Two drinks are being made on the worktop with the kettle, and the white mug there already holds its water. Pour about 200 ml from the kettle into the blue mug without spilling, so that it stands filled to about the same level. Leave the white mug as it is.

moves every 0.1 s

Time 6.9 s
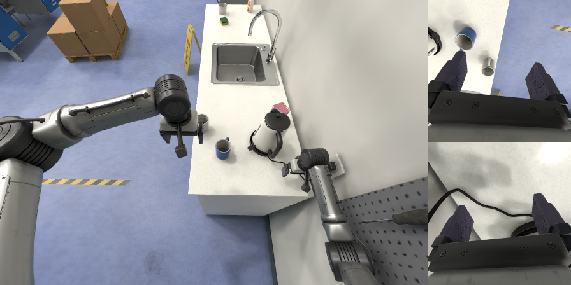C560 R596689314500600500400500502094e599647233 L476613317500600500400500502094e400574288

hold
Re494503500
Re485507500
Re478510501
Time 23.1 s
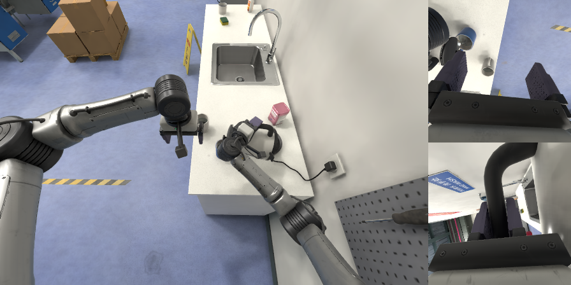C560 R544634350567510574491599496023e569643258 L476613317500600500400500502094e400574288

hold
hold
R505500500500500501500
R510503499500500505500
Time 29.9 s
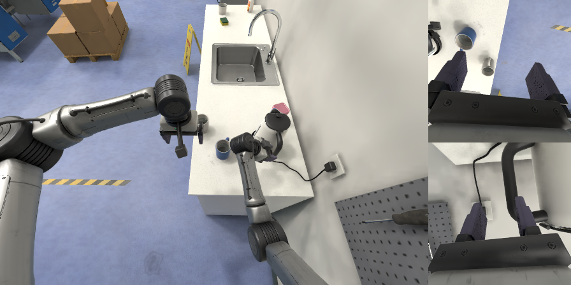C560 R564663329580560507487506599047e542649246 L476613317500600500400500502094e400574288

R491489465500487499500
R497494471500490500500
R500497480500494500500
R500499491
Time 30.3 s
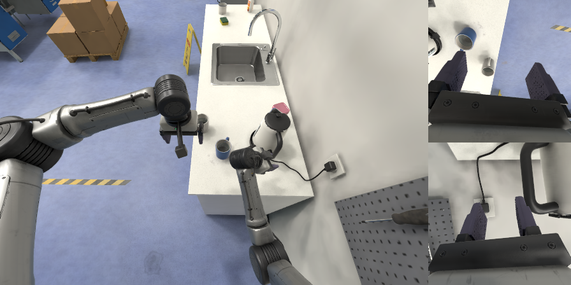C560 R561660317578560519472506596047e543656232 L476613317500600500400500502094e400574288

R500500497
hold
hold
hold
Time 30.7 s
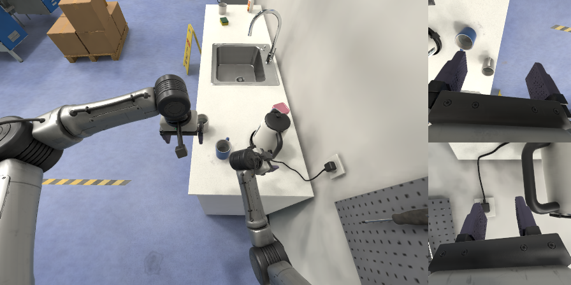C560 R561660316578560519472506596047e543656231 L476613317500600500400500502094e400574288

hold
hold
hold
hold
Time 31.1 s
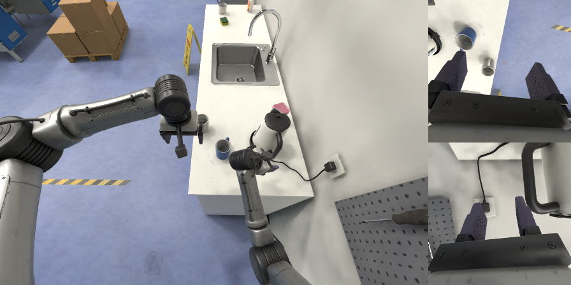C560 R561660316578560519472506596047e543656231 L476613317500600500400500502094e400574288

hold
hold
hold
hold
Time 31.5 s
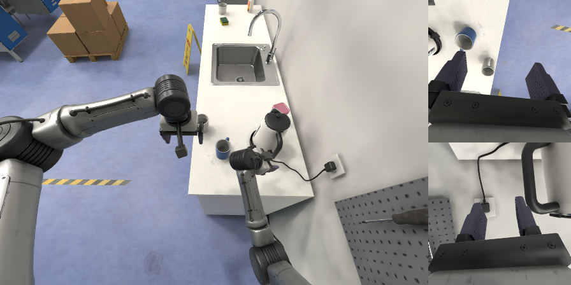C560 R561660316578560519472506596047e543656231 L476613317500600500400500502094e400574288

hold
hold
hold
hold
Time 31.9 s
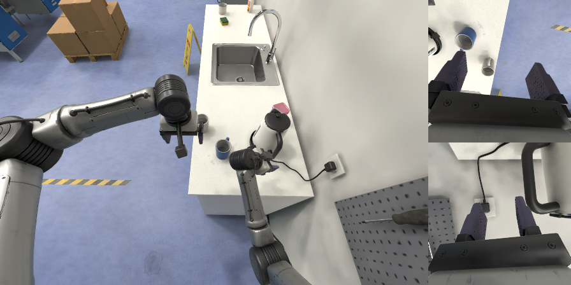C560 R561660316578560519472506596047e543656231 L476613317500600500400500502094e400574288

done
